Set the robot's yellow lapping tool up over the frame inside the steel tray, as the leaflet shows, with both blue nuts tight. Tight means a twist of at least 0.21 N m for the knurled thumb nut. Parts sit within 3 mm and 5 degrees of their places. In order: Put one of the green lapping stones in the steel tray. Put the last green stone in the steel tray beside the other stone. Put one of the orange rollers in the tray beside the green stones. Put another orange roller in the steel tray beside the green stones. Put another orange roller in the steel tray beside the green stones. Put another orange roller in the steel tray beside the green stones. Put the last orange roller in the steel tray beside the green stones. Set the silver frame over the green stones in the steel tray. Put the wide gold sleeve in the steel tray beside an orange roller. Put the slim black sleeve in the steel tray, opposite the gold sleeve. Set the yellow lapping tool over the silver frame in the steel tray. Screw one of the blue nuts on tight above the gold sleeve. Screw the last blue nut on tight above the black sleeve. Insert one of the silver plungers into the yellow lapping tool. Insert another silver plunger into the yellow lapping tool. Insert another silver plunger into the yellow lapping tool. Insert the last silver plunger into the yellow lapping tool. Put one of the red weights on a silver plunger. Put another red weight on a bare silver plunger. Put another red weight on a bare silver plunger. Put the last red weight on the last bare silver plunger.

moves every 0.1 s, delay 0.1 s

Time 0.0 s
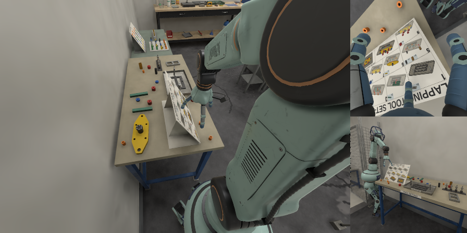C550 R527617353500600499417500444142t500418647i571541647m429541647e533511278

hold
B499499501
B497496504
B494493507
B491489510
B488485514
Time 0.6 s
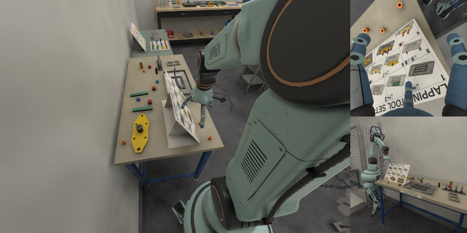C550 R527617353500600499417500444142t500418647i571541647m429541647e534510278

B485482518
B482479521
B480476523
B478473526
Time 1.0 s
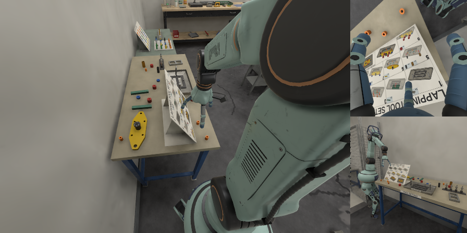C550 R527617353500600499417500444142t500418647i571541647m429541647e534510278

B475471529
B473468531
B472466533
B471464535
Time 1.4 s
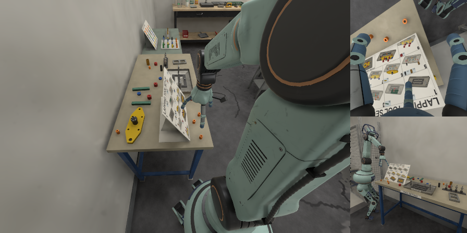C550 R527617353500600499417500444142t500418647i571541647m429541647e534510278

B470463536
B469462536
B469461537
B469461538
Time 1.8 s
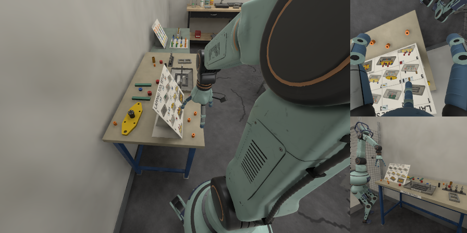C550 R527617353500600499417500444142t500418647i571541647m429541647e536511278

B469461538
B469462537
B469462537
B470463535
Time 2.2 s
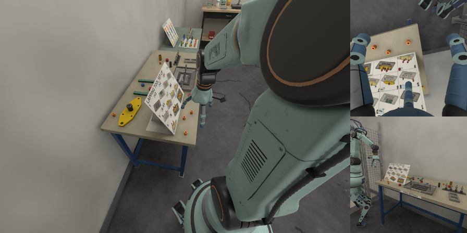C550 R527617353500600499417500444142t500418647i571541647m429541647e536510278

B471464534
B472466533
B474468531
B476471528
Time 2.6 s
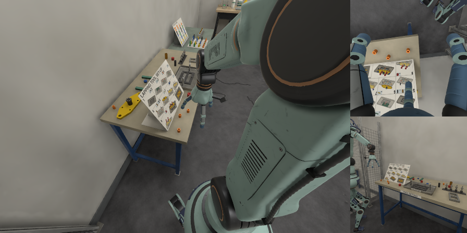C550 R527617353500600499417500444142t500418647i571541647m429541647e533511278

B478473527
B480476524
B482479521
B485482517
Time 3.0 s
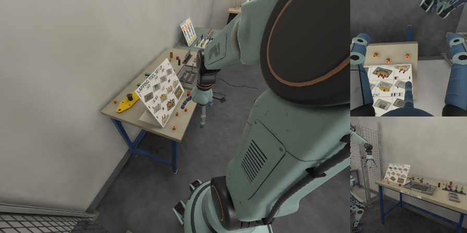C550 R527617353500600499417500444142t500418647i571541647m429541647e533511278

B488485514
B491489511
B493493508
B496496504
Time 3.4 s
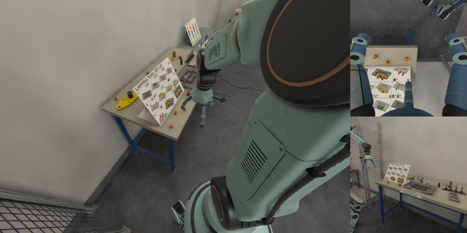C550 R527617353500600499417499444142t500418647i571541647m429541647e533511278

hold
B501498501
B503495503
B504492505
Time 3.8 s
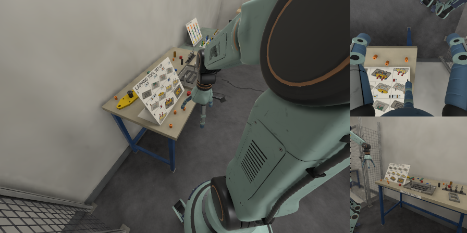C550 R527616353500600499417500444142t500418647i571541647m429541647e533511278

B504489507
B505486509
B506484510
B507481511
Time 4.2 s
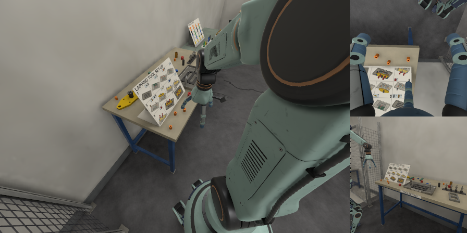C550 R527616353500600499417500444142t500418647i571541647m429541647e533510278

B508479513
B509477515
B510475516
B511473517
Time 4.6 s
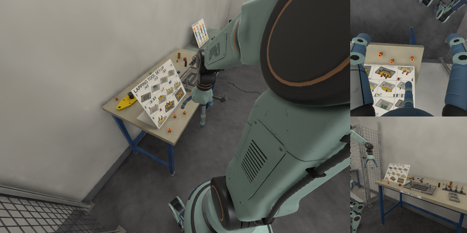C550 R527616353500600499417500444142t500418647i571541647m429541647e533510278

B512471518
B513469520
B514467521
B514467521
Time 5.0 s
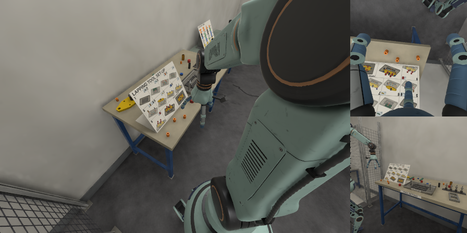C550 R527616353500600499417500444142t500418647i571541647m429541647e533510278

B514465522
B515464522
B515463523
B516463524
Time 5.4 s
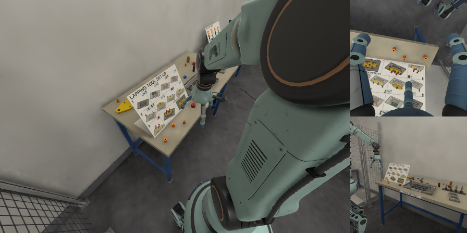C550 R527616353500600499417500444142t500418647i571541647m429541647e535510280

B516462525
B516461525
B516461524
B516461524
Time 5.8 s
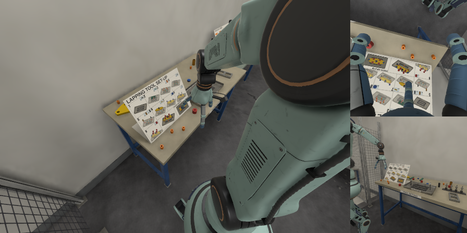C550 R527617353500600499417500444142t500418647i571541647m429541647e533510278

B516461525
B516462525
B515463523
B515463523
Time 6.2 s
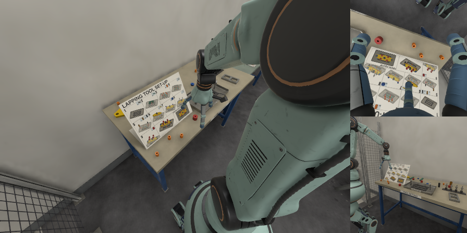C550 R527617353500600499417500444142t500418647i571541647m429541647e533511278

B515464523
B515465522
B514466521
B513467521
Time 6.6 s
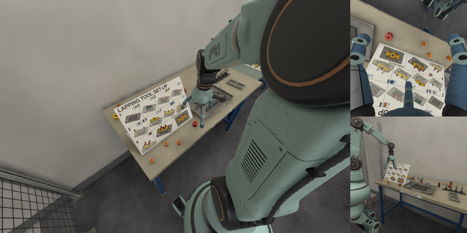C550 R527617353500600499417500444142t500418647i571541647m429541647e533511278

B512470519
B512471518
B511473517
B510475516
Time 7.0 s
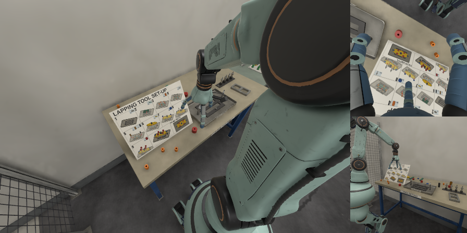C550 R527617353500600499417500444142t500418647i571541647m429541647e533511278

B509478514
B508480513
B507482511
B506485510
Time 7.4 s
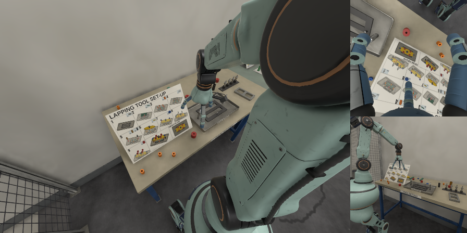C550 R527617353500600499417499444142t500418647i571541647m429541647e534511279

B505487508
B504490506
B503493505
B502495503
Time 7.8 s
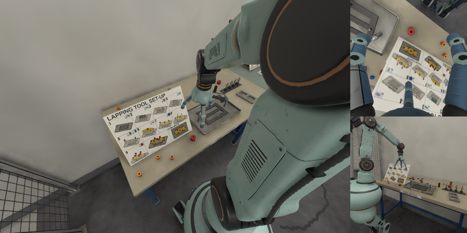C550 R527617353500600499417499444142t500418647i571541647m429541647e533511278

hold
hold
hold
hold
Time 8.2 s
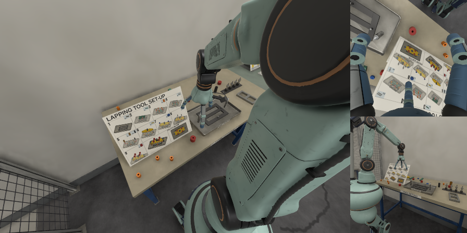C550 R527617353500600499417499444142t500418647i571541647m429541647e533511278

hold
R501495495500502500500t500503500i497498500m503498500
R502491487500504500500t500512500i490494500m510494500
R503492478500507500500i490494500m510494500
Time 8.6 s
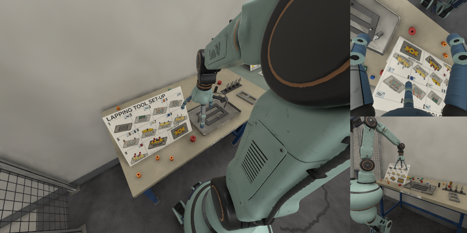C550 R527616352500600499417500445142t500419647i570540647m430540647e533510277

R504497473500508500500t500510500i491495500m509495500
R505502474500508500500t500507499i491495499m509495499
R504504477499507500500t500506500i491495500m509495500
R502503487t500505500i491495500m509495500
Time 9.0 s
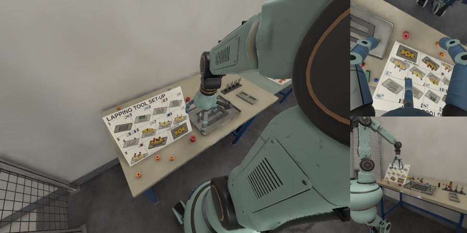C550 R529614342500600500411500454119t500432647i558533647m442533647e535509266

R501501496500501500500t500506500i490494500m510494500
R500500500t500507500i490494500m510494500
Rt500508500i490494500m510494500
Rt500508500i490494500m510494500
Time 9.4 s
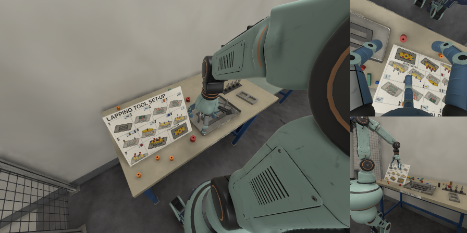C550 R529615338500600500410500457096t500440647i547527647m453527647e535509263

Rt500508500i490494500m510494500 B505499499
Rt500508500i490494500m510494500 B517495497
Rt500508500i495498500m505498500 B532489494
Rt500511500i496498500m504498500 B543486492
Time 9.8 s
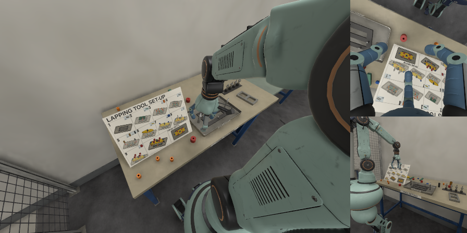C550 R529614339500600500410500457072t500449647i535520647m465520647e534509264

Rt500512500 B546485492
Rt500504499i492496498m508495498 B540487493
Rt500513497i480488493m520488493 B528490494
Rt500505499i494496498m506496498 B513496497
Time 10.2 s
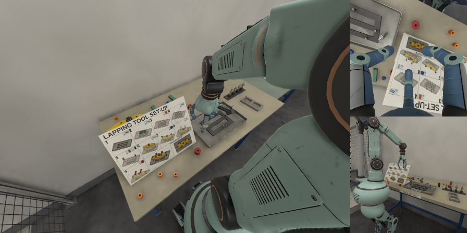C551 R530615338500600499410500457058t500461647i531518647m469518647e535509262

Rt500502501i505503502m494503502
Ri512507504m488507504
hold
hold
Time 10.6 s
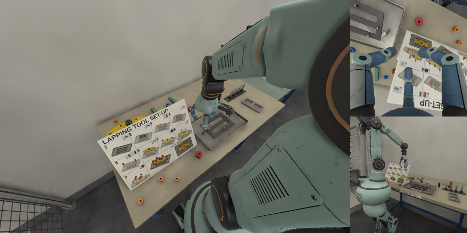C550 R529615338500600500410500457050t500465646i528516646m472516646e535509263

Rm499501500
hold
hold
R499490501500501500500
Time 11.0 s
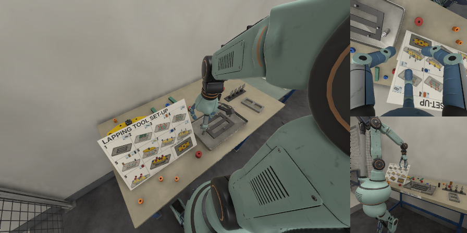C550 R529615338500600500410500457056t500464647i531518647m469518647e535509263

R497479504500503500500
R491472509500505500500
R484470515500506500500
R475473524500507500500
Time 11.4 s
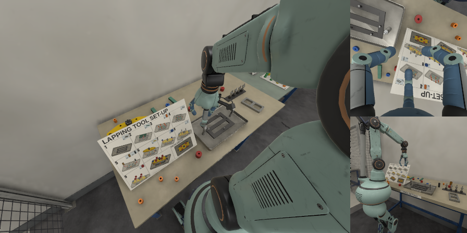C550 R528607340500600500408500461056t500464647i531518647m469518647e535509261

R468478531500508500500
R464484536500509501500
R463489537500509501500
R462493537500509501500
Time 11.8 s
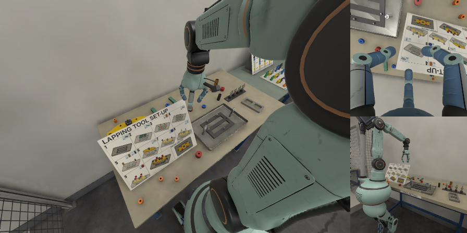C550 R515597353500600500404500473056t500464647i531518647m469518647e534510272

R461497538500510501500
R462500538500511501500
R462503538501511501500
R463509537501510501500
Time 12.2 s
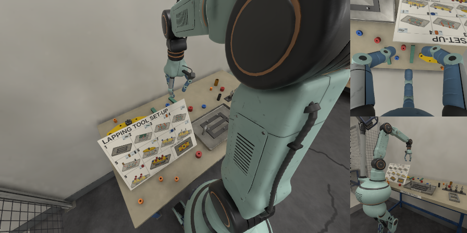C550 R498595370500600499401500488056t500464647i531518647m469518647e527514290

R463515536501510501500
R466522534501510501500
R469529532501510501500
R473536528501511501500
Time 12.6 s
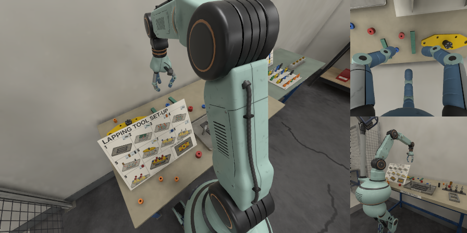C550 R482601386500600499400500503056t500464647i531518647m469518647e518524308

R477543524501511501500
R482547518501510501500
R486550514501509501500
R491551510501509500500
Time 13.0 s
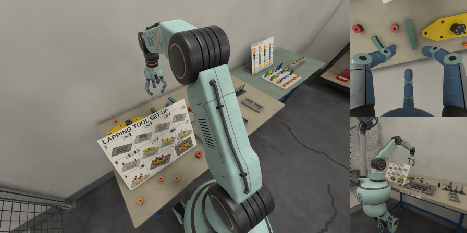C550 R472616396500600499402500518056t500464647i531518647m469518647e510536321

R494553508501510500500
R496552505501509501500
R498549502500508501500
R500543501500507500500
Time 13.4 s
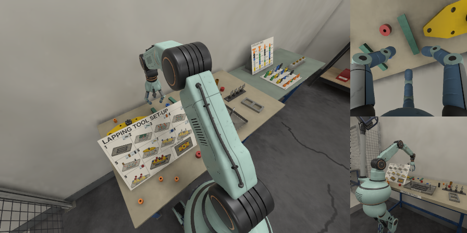C550 R468639400500600500405500532056t500464647i531518647m469518647e505545328

R501538500501505500500
R500531500501504500500
R500525500500503500500
R500514500500502500500
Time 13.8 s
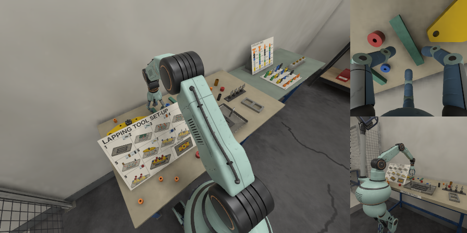C550 R468657400500600500409500541056t500464647i531518647m469518647e502553333

R500504500
hold
hold
R501507500
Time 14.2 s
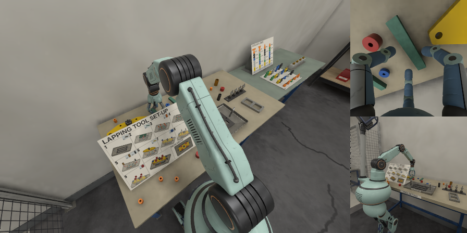C550 R468663400500600500410500543056t500464647i531518647m469518647e502554334

R502515501500500501500
R502518501
R502516501
R501514500500499500500
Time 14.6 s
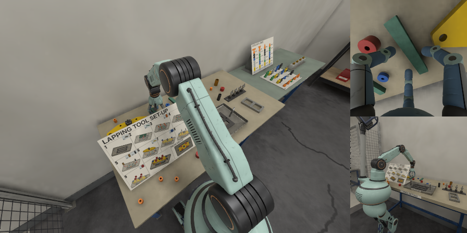C550 R469667400500600500410500543056t500464647i531518647m469518647e502557335

R500510500
R500505500
hold
hold
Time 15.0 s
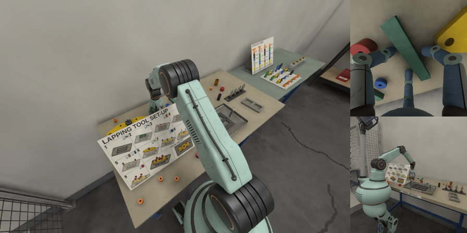C550 R469672400500600500409500542056t500464647i531518647m469518647e501559337

hold
Rt500512500i489494500m511494500
hold
Rt500513500i489493500m511494500
Rt500503499i496497499m504497499
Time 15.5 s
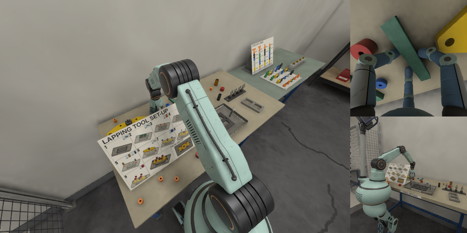C550 R469672400500600500409500542038t500474647i524514647m477513647e501559337

Rt500504498i493496496m506497497
Rt500504497i491495495m506497496
Rt500507498i489494496m508497497
Rm506499498
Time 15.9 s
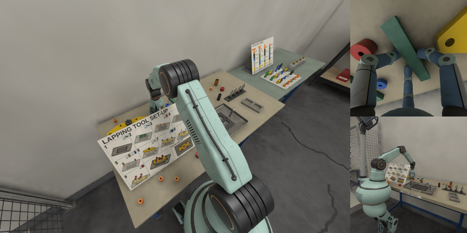C550 R469672400500600500409500542032t500477646i522513646m480510645e501559337

Rm506500499
Ri490493496
Rm506501499
R500495500500501500500i490492495
R501486500500503500500
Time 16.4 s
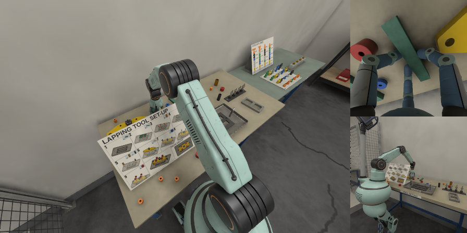C550 R469672400500600500410500543031t500478646i523514647m481510646e501559337

R506477501500506500500
R515471503500510500500
R526472504500514500500t500505498i488492495m507501498
R537478506500517500500t500506497i487491494m508501497
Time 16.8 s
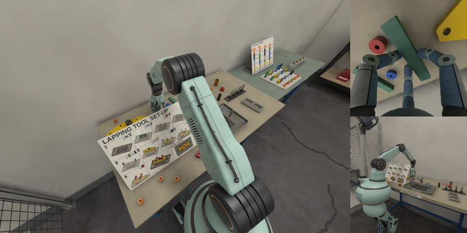C550 R473662401500600500415499553031t500478646i523513647m481510646e504554334

R544486506500518500500t500507497m509500497
R546493505500519500500i487492494m509496496
R546496503500519500500
R544498500499518500500
